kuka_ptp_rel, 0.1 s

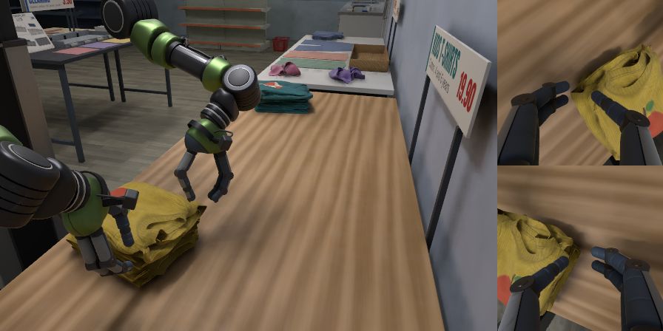R joints 5 21 52 50 -98 45, 557 -131 106, 10 33 -94, 52 -82 -23, 32, tips 0 -25 145, 12 24 146, -12 24 146. L joints -1 19 56 52 -94 51, 552 81 108, 11 -32 -94, -50 -84 23, 32, tips 0 25 145, 12 -24 146, -12 -25 146. Torso joints 828. Base. Camera 983 -423 504, -48 75 -45, 84 54 0

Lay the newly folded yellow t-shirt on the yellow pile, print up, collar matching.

R: PTP_REL {A1 0.05, A2 -0.80, A3 2.63, A4 0.32, A5 -0.95, A6 1.56}
R: GRIP(32.3)
L: PTP_REL {A1 0.11, A2 -1.44, A3 3.43, A4 0.51, A5 0.02, A6 1.72}
L: GRIP(31.8)
